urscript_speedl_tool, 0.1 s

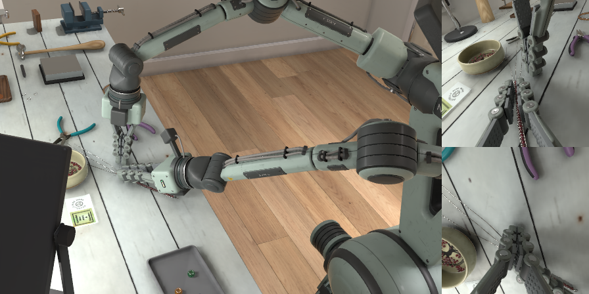R -173 760 978, -8 100 2, 99 8 -13, 0. L -154 763 923, -79 42 45, 50 0 87, 6. Camera 781, 4 59 80, 100 -7 0

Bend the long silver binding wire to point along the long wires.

speedl(in_tool([-0.001, -0.022, 0.000, 0.06, -0.04, -0.70]), a=5) # right
rq_move(255) # right
speedl(in_tool([0.000, -0.001, 0.000, 0.00, 0.00, 0.00]), a=5) # left
rq_move(255) # left
